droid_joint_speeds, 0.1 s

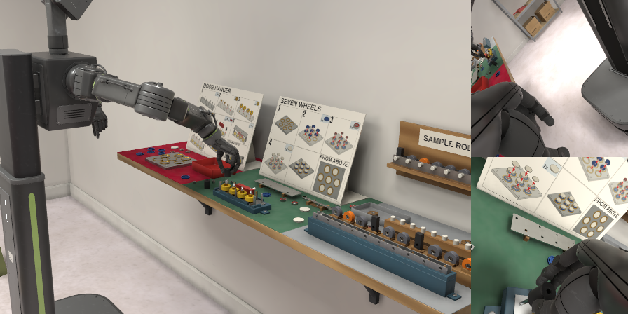R joints 78 84 -100 119 38 -61 83, 455 -406 85, 0 0 -100, 87 -49 0, 14, tips 12 24 105, 21 50 106, 5 51 106, -8 36 48, -18 35 43. L joints 93 94 -117 112 120 -65 -94, 312 356 78, 0 0 -100, 14 99 0, 18, tips 13 -18 104, 13 -61 106, 6 -37 62, -8 -34 55, -18 -33 50. Torso joints 722. Base. Camera -619 -1915 640, 57 78 -27, 81 -59 1

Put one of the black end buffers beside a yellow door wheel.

[-0.01, 0.01, 0.01, 0.00, 0.00, 0.00, 0.00, 1.00, 0.000, 0.000, 0.000, 0.000, 0.000, 0.000, 0.000, 0.000, 0.000, 0.000, 0.000, 0.000, 0.000, 0.000, 0.000, 0.00, 0.01, 0.00, 0.01, 0.00, 0.00, 0.00, 0.78, 0.000, 0.000, 0.000, 0.000, 0.000, 0.000, 0.000, 0.000, 0.000, 0.000, 0.000, 0.000, 0.000, 0.000, 0.000, 0.000, 0.000, 0.000, 0.00]
